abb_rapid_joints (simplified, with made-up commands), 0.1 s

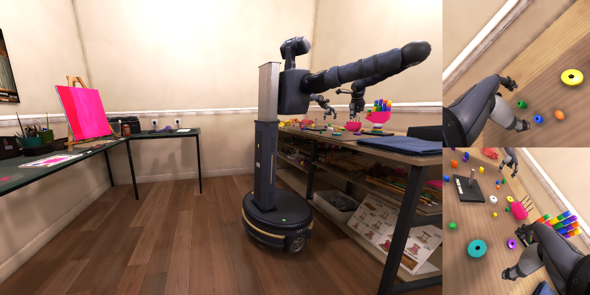R joints 117 62 -125 133 59 -47 56, 451 -176 925, 3 2 -100, 88 47 4, 88, tips 15 -4 124, 24 99 126, 6 98 125, -10 40 66, -22 39 60. L joints 87 31 -96 55 86 -42 10, 755 217 881, 5 -2 -100, -95 31 -5, 82, tips 15 1 124, 23 -95 125, 6 -96 125, -10 -40 66, -22 -39 59. Torso joints 633. Base. Camera -759 -943 1009, 31 92 -24, 95 -32 -3
T_ROB_R: MoveAbsJ [117.3,62.1,-125.0,133.3,59.3,-46.6,56.4], v10, fine, tool0;
T_ROB_R: g_MoveTo 87.8;
T_ROB_R: Set_thumb [15.1,-4.4,124.2];
T_ROB_R: Set_index [24.0,98.6,125.5];
T_ROB_R: Set_middle [5.8,98.1,125.3];
T_ROB_R: Set_ring [-10.1,40.4,66.2];
T_ROB_R: Set_little [-21.7,38.9,60.0];
T_ROB_L: MoveAbsJ [86.7,30.8,-96.4,55.4,85.8,-42.0,9.8], v10, fine, tool0;
T_ROB_L: g_MoveTo 81.7;
T_ROB_L: Set_thumb [15.3,1.2,124.3];
T_ROB_L: Set_index [23.4,-95.3,125.4];
T_ROB_L: Set_middle [5.9,-95.7,125.3];
T_ROB_L: Set_ring [-10.0,-39.7,66.1];
T_ROB_L: Set_little [-21.7,-39.3,59.3];
Set_torso [633.4];
Set_base [0.0,0.0,0.0];

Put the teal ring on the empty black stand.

T_ROB_R: MoveAbsJ [112.4,61.3,-122.8,133.2,58.9,-42.4,49.7], v200, fine, tool0;
T_ROB_R: Set_thumb [15.2,-4.5,124.2];
T_ROB_R: Set_index [24.1,98.5,125.6];
T_ROB_R: Set_middle [5.8,98.3,125.3];
T_ROB_R: Set_ring [-10.2,40.8,66.2];
T_ROB_R: Set_little [-21.4,39.7,59.5];
T_ROB_L: MoveAbsJ [86.8,30.8,-96.4,55.5,85.8,-42.1,9.9], v10, fine, tool0;
T_ROB_L: g_MoveTo 81.2;
T_ROB_L: Set_index [23.4,-95.1,125.4];
T_ROB_L: Set_middle [5.9,-95.5,125.3];
T_ROB_L: Set_ring [-10.0,-39.8,66.3];
T_ROB_L: Set_little [-21.5,-39.4,59.3];
Set_torso [631.8];
Set_base [-0.1,0.0,0.0];
